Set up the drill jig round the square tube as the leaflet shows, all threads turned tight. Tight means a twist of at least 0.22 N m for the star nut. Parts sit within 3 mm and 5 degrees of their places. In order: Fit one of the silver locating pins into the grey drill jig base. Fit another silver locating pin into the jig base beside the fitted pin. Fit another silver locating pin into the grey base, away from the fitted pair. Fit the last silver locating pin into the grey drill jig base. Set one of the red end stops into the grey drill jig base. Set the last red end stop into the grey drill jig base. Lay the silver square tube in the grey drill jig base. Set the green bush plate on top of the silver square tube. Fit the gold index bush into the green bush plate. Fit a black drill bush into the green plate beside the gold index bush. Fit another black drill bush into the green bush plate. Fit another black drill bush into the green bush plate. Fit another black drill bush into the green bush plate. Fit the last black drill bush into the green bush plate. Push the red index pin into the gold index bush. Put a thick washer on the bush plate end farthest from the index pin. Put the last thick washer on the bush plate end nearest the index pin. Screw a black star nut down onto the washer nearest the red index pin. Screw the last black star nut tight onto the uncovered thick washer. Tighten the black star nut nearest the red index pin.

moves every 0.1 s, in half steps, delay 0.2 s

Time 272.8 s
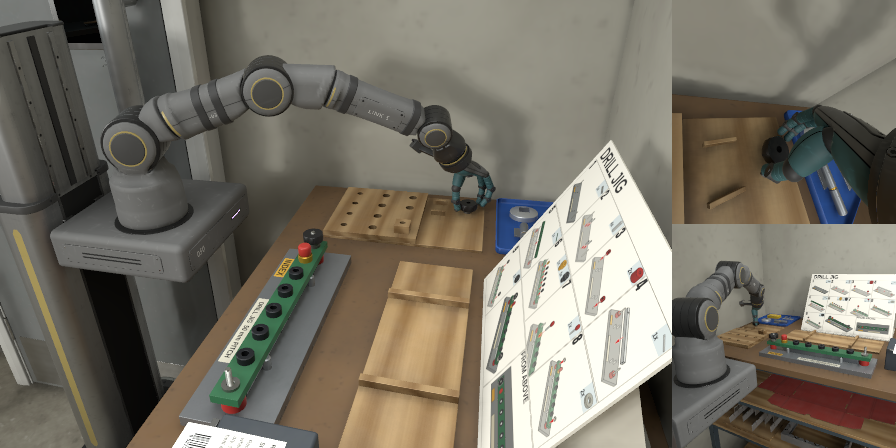C528 R567625502500600500592500538046t513510604i520569606m506568605e469555484

R498498499t500506500i500495500m500495500
hold
Rt500505500i500495500m500495500
Rt500504500i500494500m500495500
Rt500504500i500494500
Rt500499500i500499500m500495500
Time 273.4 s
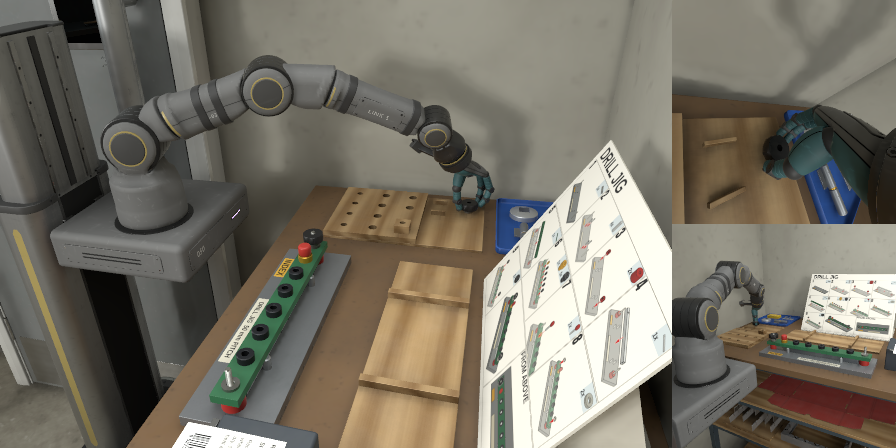C528 R567625502500600500592500538035t513516604i520563606m506563605e469555484

Rt500503499i500497499m500499500
Rt501510498i499495499m500497499
Rt501517496i499492498m499495498
R498496499t501518496i499492498m499494498
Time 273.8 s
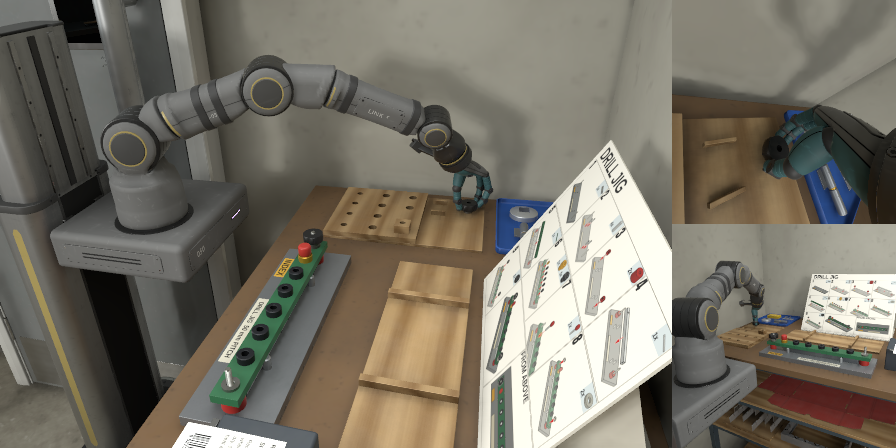C528 R567625502500600500592500538032t513515605i520560606m506559605e469555484

R498482496i499490498m500493498
R493464492
R478446473500498500500
R461436449
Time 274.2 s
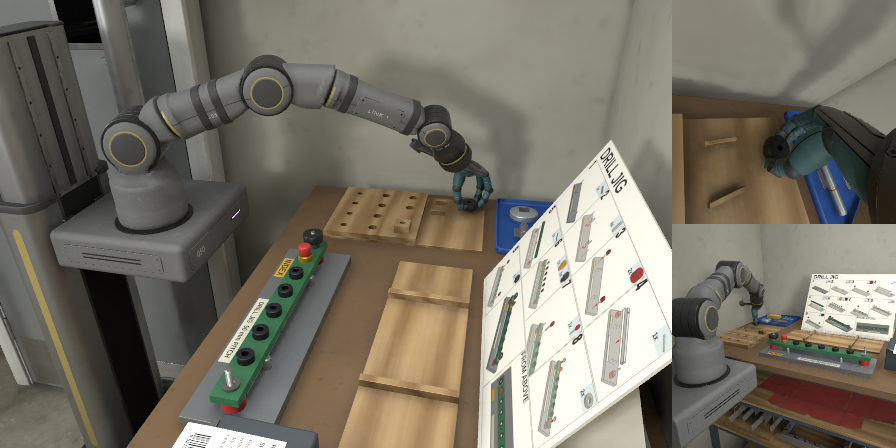C528 R567625502500600500592500538029t512518604i520560605m505559605e469554484

R440440422500496500500
R425448405500496500500
R413462393500496500500
R409470390500496500500
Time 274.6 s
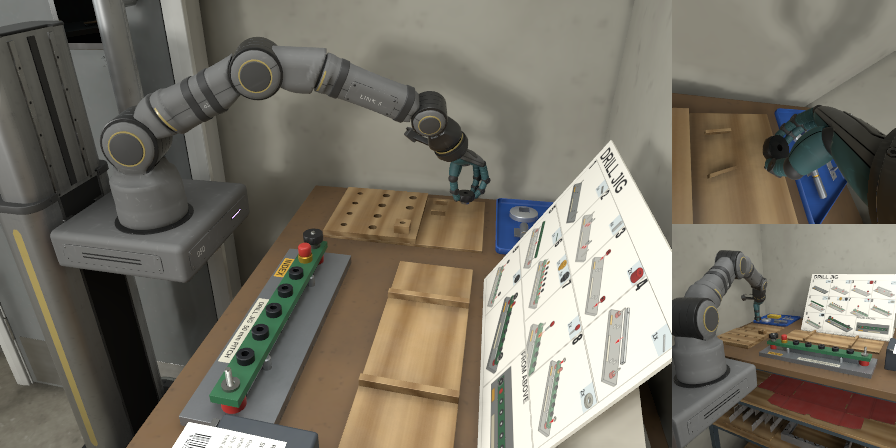C528 R562616496500600500592500539029t512518604i520560606m506559605e464545480

R408478387502496501500
R408480387500494503500
R407482386
R407482386499496502500
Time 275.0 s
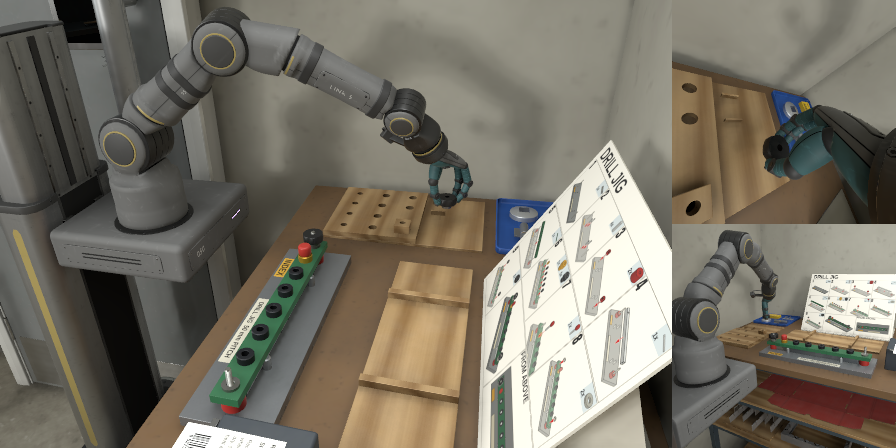C528 R549611480501600500591499541029t512518604i520560606m506559605e454532469

R407484386500496500500
R408484387500496500500
R410484385502496501500
R410484385502496501500t503517497
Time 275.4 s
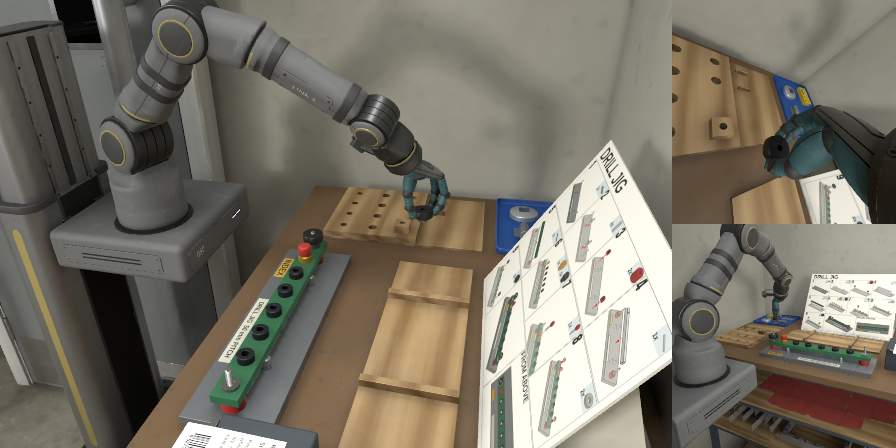C528 R534608462500600500590500543029t512518604i520560606m506559605e443526460

R408482387502494501500
R408484387
R408482387499496502500
R410484388499496502500
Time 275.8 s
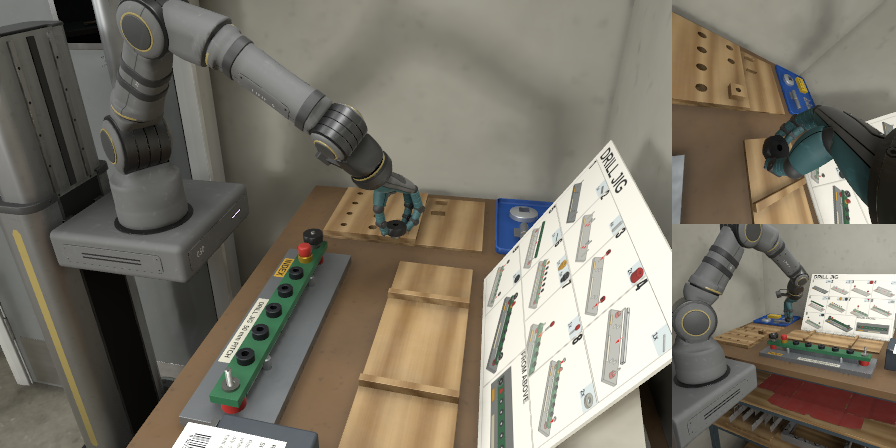C528 R520606444500600500589500545029t513518605i520560606m506559605e434523455

R411482387499496502500
R410482385500496500500
R410482385500496500500
R408484387500496500500
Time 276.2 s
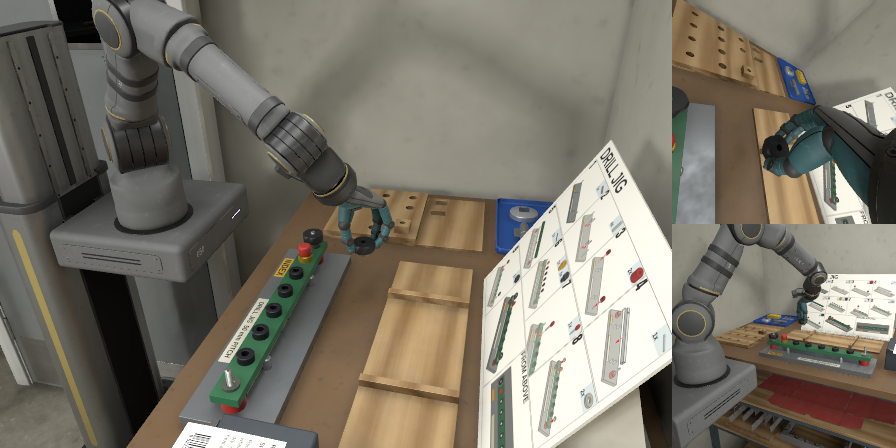C528 R506603426500600500588500547029t513518605i520560606m506559605e427522452

R408484387500496500500
R408484387500496500500
R408484387499496502500
R410484385499496502500
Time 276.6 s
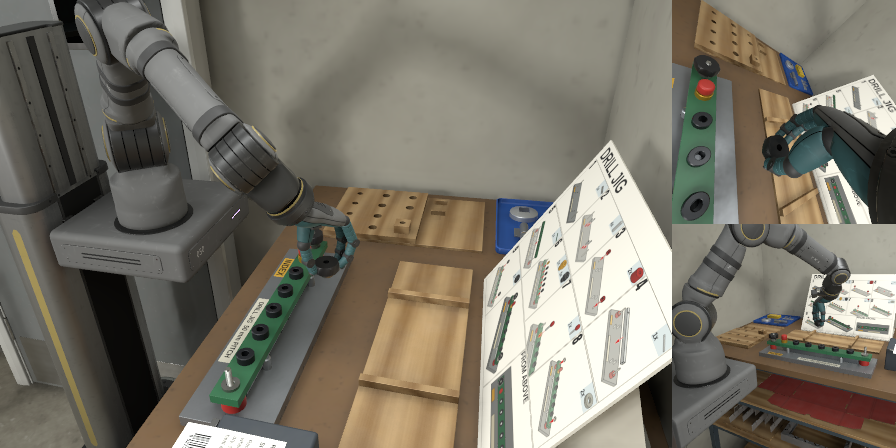C528 R492600408501600500587499549029t513518605i520560606m506559605e422523446

R408486387500496503500
R410488388502496501500
R412494392500496500500
R420504401500496500500
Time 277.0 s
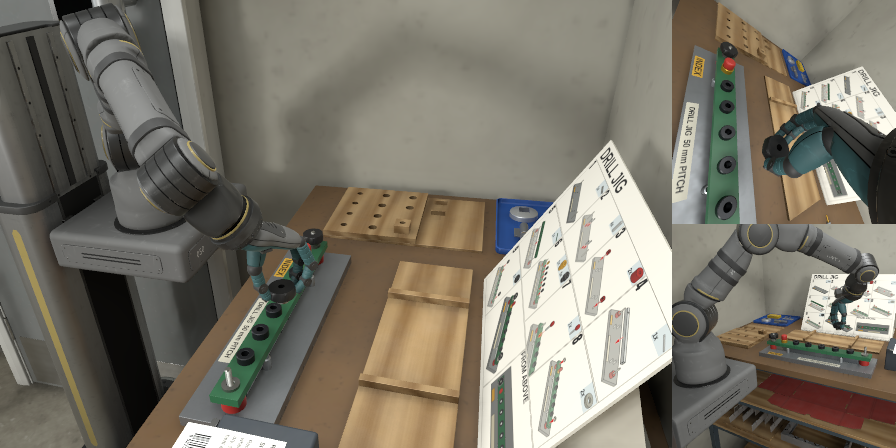C528 R478598390500600500586500551029t513518605i520560606m506559605e419528439

R440522424
R462540452
R481544475t501517496
R492536491
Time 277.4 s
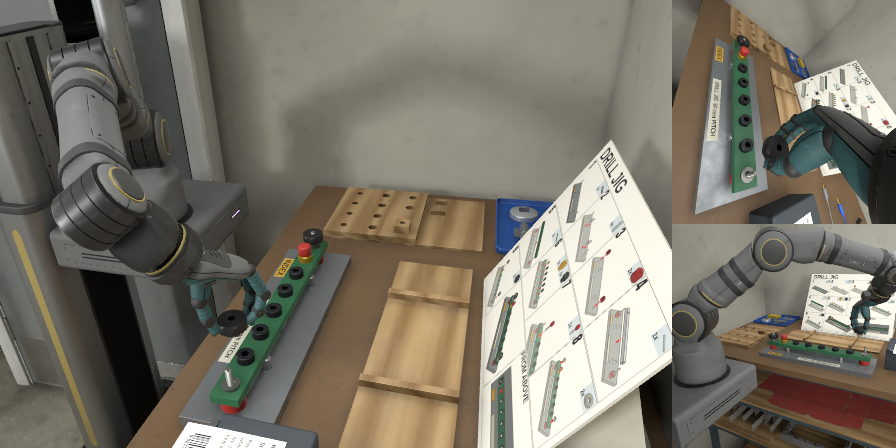C528 R465598375500600500585499553029t513518605i520560606m506559605e417538430

R498522496
R500512500
hold
hold
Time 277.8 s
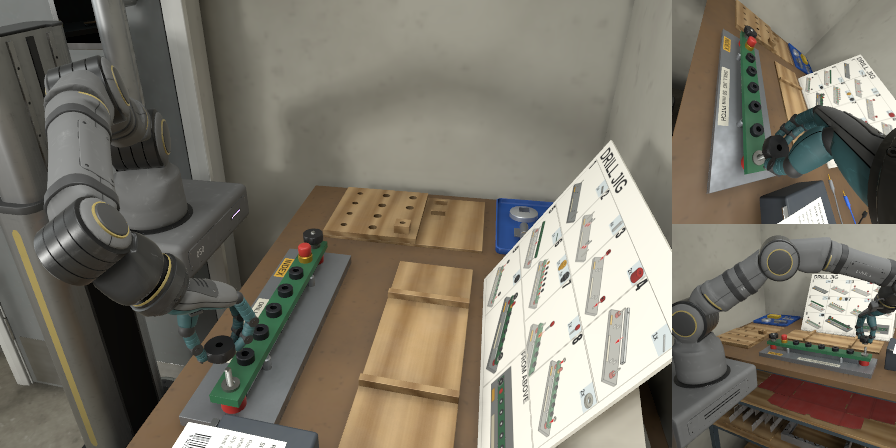C528 R462604372500600500585500553029t513518605i520560606m506559605e417542427

hold
R503500500
R507502498
R510502497
R510504497
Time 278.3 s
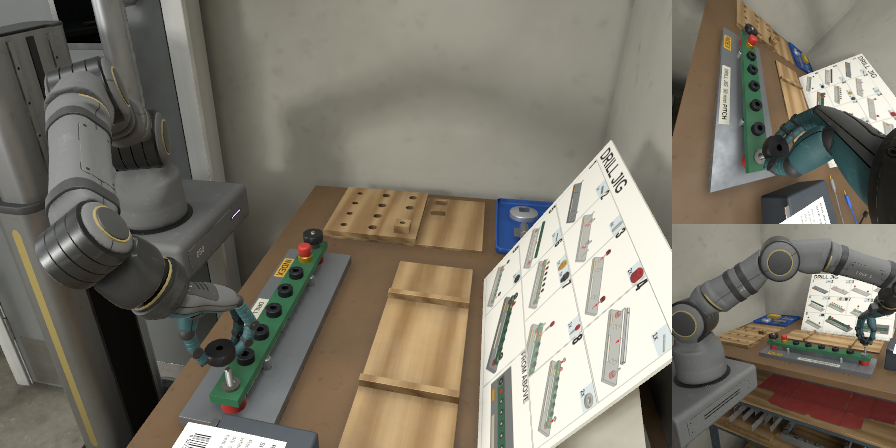C528 R462605371500600500585500553029t513518605i520560606m506559605e417542427

R507510498
R504518498
R503526500
R502530501
